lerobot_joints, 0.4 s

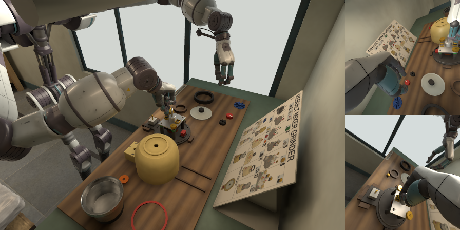R joints 71 29 -56 101 72 -71 -27, 668 44 132, 10 0 -100, 12 99 1, 0, tips 18 55 151, 25 65 155, 9 56 78. L joints 115 55 -108 85 107 -44 -21, 808 307 198, -1 1 -100, -72 70 1, 27, tips 21 -34 153, 34 -81 155, 9 -82 154. Torso joints 517. Base. Camera 1026 -508 629, -40 67 -62, 87 50 -2
{"right_j1.pos": 71.3, "right_j2.pos": 29.2, "right_j3.pos": -56.5, "right_j4.pos": 101.5, "right_j5.pos": 71.9, "right_j6.pos": -71.5, "right_j7.pos": -26.8, "right_grip.pos": 0, "right_thumb_x.pos": 18.1, "right_thumb_y.pos": 54.8, "right_thumb_z.pos": 150.9, "right_index_x.pos": 25.2, "right_index_y.pos": 65.1, "right_index_z.pos": 155.2, "right_middle_x.pos": 8.8, "right_middle_y.pos": 56.0, "right_middle_z.pos": 78.5, "left_j1.pos": 114.8, "left_j2.pos": 54.7, "left_j3.pos": -107.6, "left_j4.pos": 85.3, "left_j5.pos": 107.4, "left_j6.pos": -43.9, "left_j7.pos": -20.9, "left_grip.pos": 23, "left_thumb_x.pos": 21.1, "left_thumb_y.pos": -34.0, "left_thumb_z.pos": 152.9, "left_index_x.pos": 33.7, "left_index_y.pos": -81.4, "left_index_z.pos": 154.8, "left_middle_x.pos": 8.8, "left_middle_y.pos": -82.0, "left_middle_z.pos": 154.0, "t1.pos": 516.9, "forward.pos": 0.0, "left.pos": 0.0, "turn_left.pos": 0.0}

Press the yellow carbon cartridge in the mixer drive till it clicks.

{"right_j1.pos": 70.8, "right_j2.pos": 27.8, "right_j3.pos": -56.9, "right_j4.pos": 106.7, "right_j5.pos": 60.3, "right_j6.pos": -72.5, "right_j7.pos": -6.6, "right_grip.pos": 0, "right_thumb_x.pos": 23.0, "right_thumb_y.pos": 55.6, "right_thumb_z.pos": 148.0, "right_index_x.pos": 26.8, "right_index_y.pos": 57.8, "right_index_z.pos": 149.1, "right_middle_x.pos": 8.8, "right_middle_y.pos": 56.0, "right_middle_z.pos": 86.0, "left_j1.pos": 114.6, "left_j2.pos": 54.7, "left_j3.pos": -107.7, "left_j4.pos": 85.3, "left_j5.pos": 107.5, "left_j6.pos": -43.8, "left_j7.pos": -21.0, "left_grip.pos": 23, "left_thumb_x.pos": 20.7, "left_thumb_y.pos": -33.6, "left_thumb_z.pos": 153.7, "left_index_x.pos": 33.6, "left_index_y.pos": -81.8, "left_index_z.pos": 154.4, "left_middle_x.pos": 8.8, "left_middle_y.pos": -81.6, "left_middle_z.pos": 154.0, "t1.pos": 517.2, "forward.pos": 0.1, "left.pos": 0.0, "turn_left.pos": 0.0}
